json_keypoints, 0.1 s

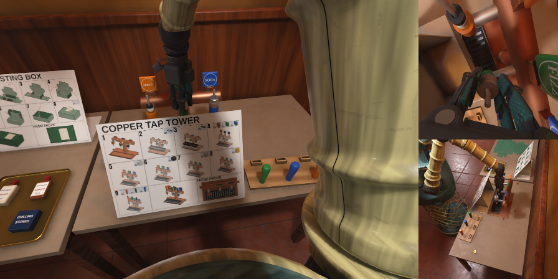R 698 -177 944, 0 1 -100, 62 -78 -1, 34. Base. Camera 126 -33 1321, 66 -29 -69, -40 -92 0
{"arm": {"points": [697.7, -177.7, 1064.2, 681.0, -155.5, 944.3, 714.6, -198.1, 944.1]}, "base": [0.0, 0.0, 0.000]}

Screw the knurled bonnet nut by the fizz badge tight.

{"arm": {"points": [696.5, -177.4, 1066.0, 692.0, -168.5, 946.0, 701.0, -186.3, 946.0]}}
